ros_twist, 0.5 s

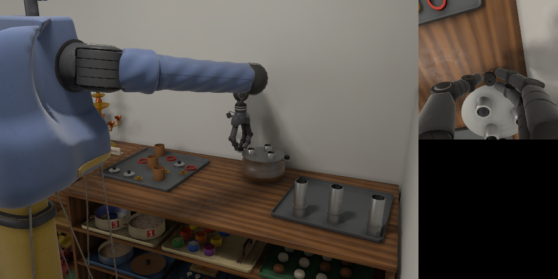R 931 -328 140, 1 1 -100, 95 -31 1, 27, tips 0 -25 177, 15 24 178, -15 24 178. Base. Camera -838 -1066 823, 84 43 -32, 46 -89 -1

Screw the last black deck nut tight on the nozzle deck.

twist: {linear: {x: 0.000, y: -0.011, z: 0.003}, angular: {x: -0.03, y: -0.01, z: 1.81}}
gripper: {position: 0.026}
thumb: {thumb_x: 0.000, thumb_y: 0.000, thumb_z: 0.000}
index: {index_x: 0.000, index_y: 0.000, index_z: 0.000}
middle: {middle_x: 0.000, middle_y: 0.003, middle_z: 0.000}
cmd_vel: {linear: {x: 0.000, y: 0.000}, angular: {z: 0.000}}
